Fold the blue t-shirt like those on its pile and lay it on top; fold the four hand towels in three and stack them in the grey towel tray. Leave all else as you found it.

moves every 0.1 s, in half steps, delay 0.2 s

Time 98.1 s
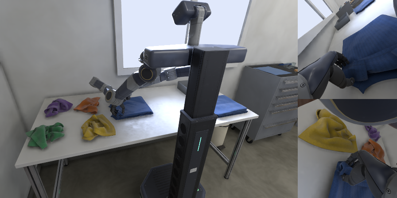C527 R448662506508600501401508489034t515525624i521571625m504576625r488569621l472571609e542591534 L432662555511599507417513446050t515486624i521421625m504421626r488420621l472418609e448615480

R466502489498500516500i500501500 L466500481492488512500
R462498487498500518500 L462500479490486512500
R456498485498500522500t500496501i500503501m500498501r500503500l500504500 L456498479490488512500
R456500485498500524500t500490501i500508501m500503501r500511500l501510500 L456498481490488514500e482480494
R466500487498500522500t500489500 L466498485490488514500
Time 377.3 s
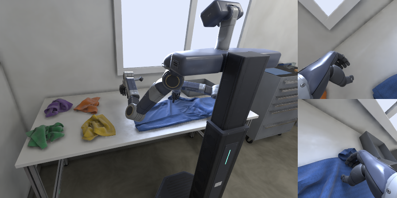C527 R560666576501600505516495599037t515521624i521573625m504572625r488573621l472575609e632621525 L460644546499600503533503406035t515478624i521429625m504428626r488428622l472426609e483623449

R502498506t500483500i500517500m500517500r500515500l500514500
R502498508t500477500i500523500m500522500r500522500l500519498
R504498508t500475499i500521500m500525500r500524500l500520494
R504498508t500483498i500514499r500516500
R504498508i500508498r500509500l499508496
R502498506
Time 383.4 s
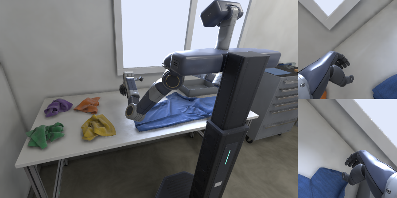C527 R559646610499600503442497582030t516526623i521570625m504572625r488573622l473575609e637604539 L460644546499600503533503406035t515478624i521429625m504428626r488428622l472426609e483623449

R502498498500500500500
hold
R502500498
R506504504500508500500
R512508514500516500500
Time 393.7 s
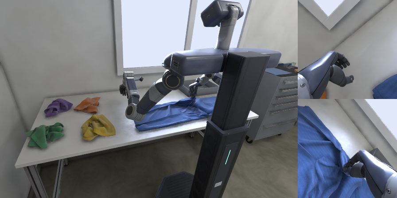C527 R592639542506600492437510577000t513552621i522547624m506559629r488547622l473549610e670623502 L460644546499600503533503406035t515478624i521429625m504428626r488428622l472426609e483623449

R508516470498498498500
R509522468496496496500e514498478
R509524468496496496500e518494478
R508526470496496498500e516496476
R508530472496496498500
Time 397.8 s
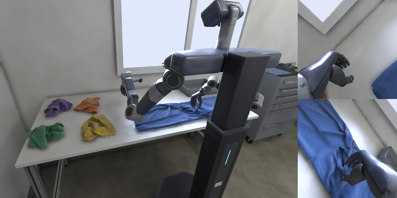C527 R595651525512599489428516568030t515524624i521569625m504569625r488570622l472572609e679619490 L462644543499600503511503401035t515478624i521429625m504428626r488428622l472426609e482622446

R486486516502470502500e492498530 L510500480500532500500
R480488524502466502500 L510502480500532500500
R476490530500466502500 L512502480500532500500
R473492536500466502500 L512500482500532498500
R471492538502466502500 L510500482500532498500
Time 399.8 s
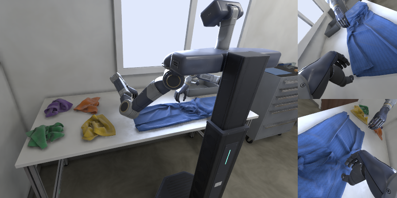C527 R572657553511599504407512464030t515524624i521569625m504569625r488570622l472572609e658608530 L473648526502600501416502446035t515478624i521429625m504428626r488428622l472426609e475616446

R502504500
L502498500
hold
hold
hold
R500506498
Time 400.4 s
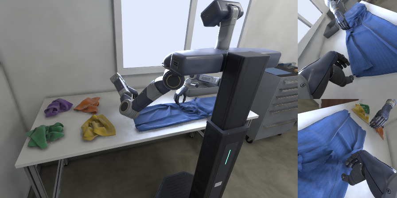C527 R572659553511599504407512464030t515524624i521569625m504569625r488570622l472572609e658609529 L473648526502600501415502447035t515478624i521429625m504428626r488428622l472426609e475616446

R500514496
R498518496
R494516496500498500500
R488510492500496500500
R484502488500494500500
R480500484500494500500
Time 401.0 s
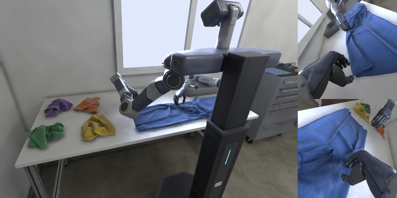C527 R571663553511599504408512464030t515524624i521569625m504569625r488570622l472572609e656611529 L473648526502600501415502447035t515478624i521429625m504428626r488428622l472426609e475616446

R478498482500494500500
R474498480500494500500
R472500478502494500500e480496512
R472500478502494502500e480496512
R474498480500494502500
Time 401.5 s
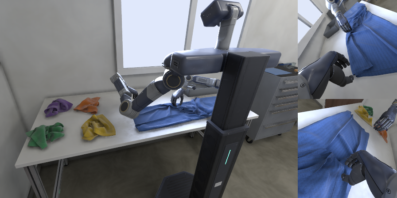C527 R564663548511599505410512458030t515524624i521569625m504569625r488570622l472572609e651610531 L473648526502600501415502447035t515478624i521429625m504428626r488428622l472426609e475616446

R476498480500496500500
R478500480500496500500
R478500480
R478498482500498500500
R476498480500496500500
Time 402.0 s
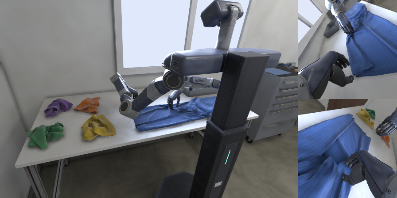C527 R557663543511599506412512454030t515524624i521569625m504569625r488570622l472572609e646610533 L473648526502600501415502447035t515478624i521429625m504428626r488428622l472426609e475616446

R478500480
R480500482500498500500
R482498482
R486498486500498502500
R490498490
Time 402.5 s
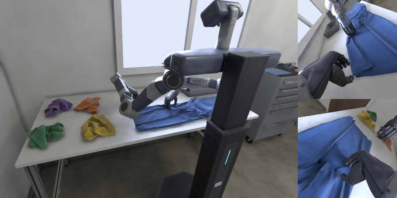C527 R550663538511599506413513452030t515524624i521569625m504569625r488570622l472572609e640611534 L473648526502600501415502447035t515478624i521429625m504428626r488428622l472426609e475616446

R496498494500498500500
hold
hold
R502500500
hold
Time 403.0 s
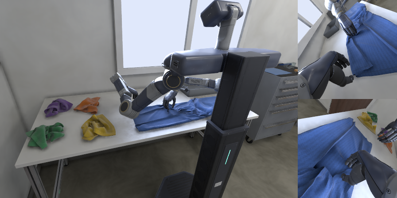C527 R548663537511599506414512451030t515524624i521569625m504569625r488570622l472572609e639611534 L473648526502600501415502447035t515478624i521429625m504428626r488428622l472426609e475616446

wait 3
R502484498500502502500t500498500i500502500m500502500r500502500l500502500
R504468496498506504500t500497500i500503500m500503500r500503500l500503500e510490506
R504458492498508506500
R504454484496510506500
R502454470496516508500
R499458456496522508500
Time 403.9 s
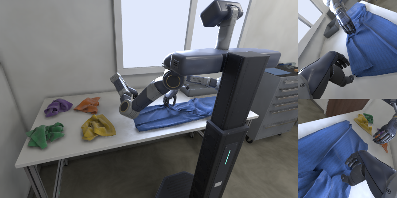C527 R548655535507600504411508456035t515522624i521572625m504572625r488573622l472575609e642609535 L473648526502600501415502447035t515478624i521429625m504428626r488428622l472426609e475616446

R493468442496524510500
R487478434498524510500
R481488436498520506500
R477494442498514502500e482512494
R471500444500512502500e470508498
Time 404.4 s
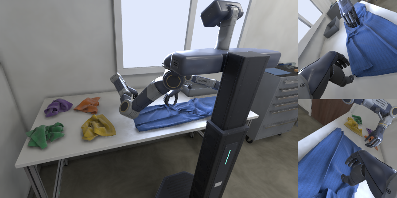C527 R545647520500600500403500475036t515521624i521572625m504572625r488573622l472575609e645615530 L473648526502600501415502447035t515478624i521429625m504428626r488428622l472426609e475616446

R465500447500512502500
R463500449500512502500
R463498453500510502500
R469498462500508502500
R478500474500506502500
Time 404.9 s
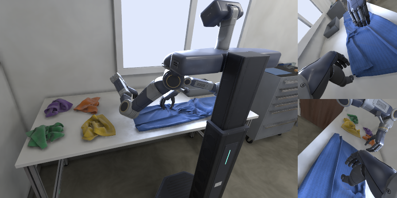C527 R535647506498600500401499486036t515521624i521572625m504572625r488573622l472575609e634618529 L473648526502600501415502447035t515478624i521429625m504428626r488428622l472426609e475616446

R490500486
hold
R502498500
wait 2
R502500498
L504498500 B500502500
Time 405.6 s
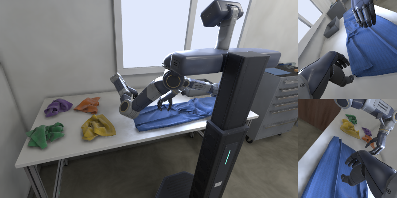C527 R532647503498600500401498489036t515521624i521572625m504572625r488573622l472575609e630619528 L473648526502600501415502447035t515478624i521429625m504428626r488428622l472426609e475616446

L508498502 B499503500
L510498504 B498504500
L510498504 B498505500
L514498506 B498506500
L514498508 B498507500
L516500510e496496506 B498508500
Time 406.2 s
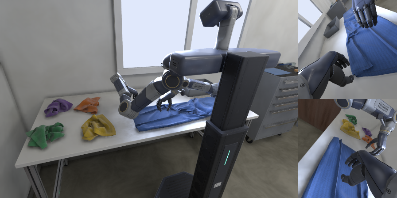C527 R530647501498600500401498488036t515521624i521572625m504572625r488573622l472575609e628619526 L473648526502600501415502447035t515478624i521429625m504428626r488428622l472426609e474616445

L518498510 B498509500
L518498510 B497510500
L520498512 B497511500
L522498514 B497512500
L524498514 B496512500
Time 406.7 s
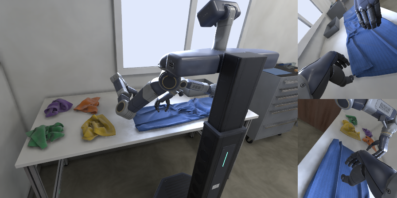C527 R526647498498600500401498488036t515521624i521572625m504572625r488573622l472575609e624619523 L473648526502600501415502447035t515478624i521429625m504428626r488428622l472426609e469616444

L524500516 B496513500
L526498516 B496514501
L526498516 B496514501
L526500516 B495514500
L530498518 B495515500
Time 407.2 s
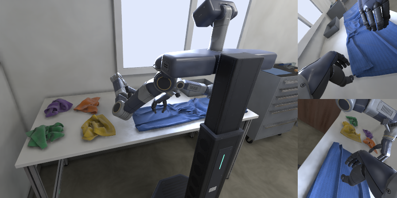C527 R520647494498600500401498488036t515521624i521572625m504572625r488573622l472575609e617619519 L473648526502600501415502447035t515478624i521429625m504428626r488428622l472426609e464616443

L530498518 B495516500
L528498518 B496516500
L528498518 B496516500
L530498520 B495516500
L530498520e500494516 B495516500
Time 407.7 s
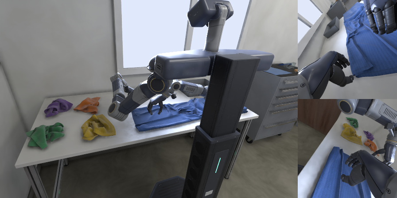C527 R512647489498600500401498488036t515521624i521572625m504572625r488573622l472575609e610619514 L473648526502600501415502447035t515478624i521429625m504428626r488428622l472426609e458617442

L530498518 B495516500
L528498518 B495516501
L528500518 B495516501
L528498518 B496516500
L528498518 B496515500
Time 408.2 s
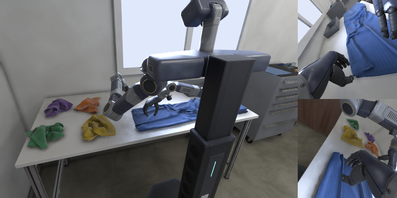C527 R505647483498600500401498488036t515521624i521572625m504572625r488573622l472575609e603619508 L473648526502600501415502447035t515478624i521429625m504428626r488428622l472426609e452616440

L526498518 B496514500
L526498516 B496514500
L526498514 B496514500
L522498514 B496513500
L522498514 B496512500
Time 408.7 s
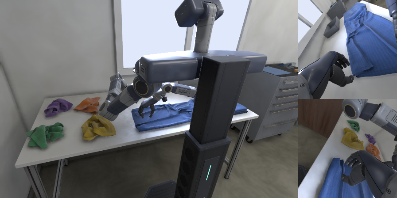C527 R498647478498600500401498488036t515521624i521572625m504572625r488573622l472575609e596619504 L473648526502600501415502447035t515478624i521429625m504428626r488428622l472426609e446616440

L522498514 B496511500
L522498512 B497511500
L518498510 B497510500
L516500510 B497509500
L514500508 B498508501
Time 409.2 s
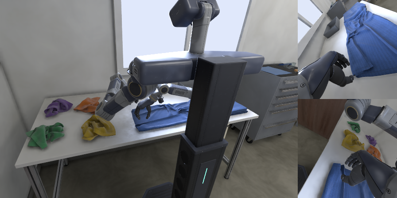C527 R493647474498600500401498488036t515521624i521572625m504572625r488573622l472575609e591619500 L473648526502600501415502447035t515478624i521429625m504428626r488428622l472426609e443615440

L514498506 B498507501
L512498506 B498506500
L512498504 B499505499
L510498502e496492506 B499503500
L506500502 B499502500
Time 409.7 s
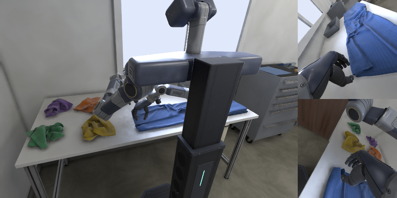C527 R489647472498600500401498488036t515521624i521572625m504572625r488573622l472575609e587619497 L473648526502600501415502447035t515478624i521429625m504428626r488428622l472426609e440615440

hold
L504498500
hold
hold
hold
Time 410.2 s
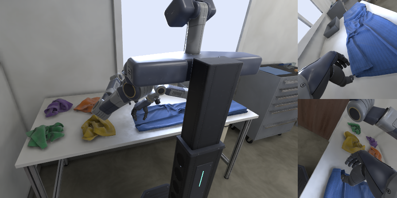C527 R489647471498600500401498488036t515521624i521572625m504572625r488573622l472575609e587619497 L473648526502600501415502447035t515478624i521429625m504428626r488428622l472426609e439614440

R500502498 L506502498t500502500i500498500m500498500r500498500l500498500
R500504498500498500500 L512506498500502500500
R500506498500496500500 L518510500500504500500
R500508500500496500500 L520514500500504500500
R498512500500496500500 L522516500500504500500
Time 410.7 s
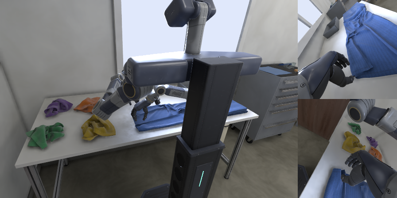C527 R488648471498600500401498487036t515521624i521572625m504572625r488573622l472575609e587619497 L475650526502600501415502448038t515480624i521427625m504426626r488426622l472425609e440614441

R498512498500496500500 L522518500500504500500
R498514498500496500500 L518518500500504500500
R498514498500496500500 L516520500500504500500
R500514498500496500500 L512520500502504500500
R500514498500496500500 L510522500502504500500
